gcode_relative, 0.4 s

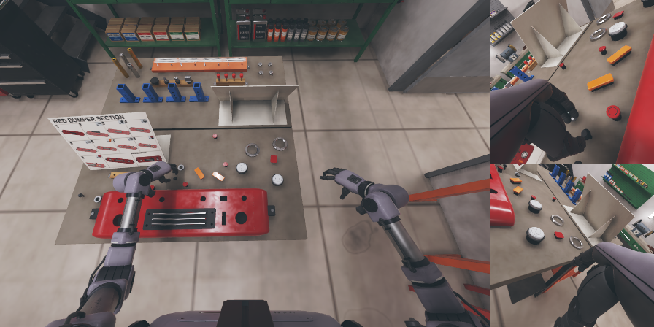R 390 -391 142, 3 1 -100, 82 57 3, 96, tips 15 -12 123, 26 105 124, 5 106 125, -16 106 122, -40 102 103. L 462 370 65, 2 -2 -100, -83 56 -3, 30, tips 15 -24 124, 23 -70 125, 5 -70 125, -11 -40 66, -27 -37 60. Base. Head 0 69. Camera 216 0 875, 36 0 -93, 0 -100 0

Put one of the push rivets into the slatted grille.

T2 G91 G1 X-0.3 Y0.3 Z-29.9 A0.3 B0.1 C-0.1 S30.8
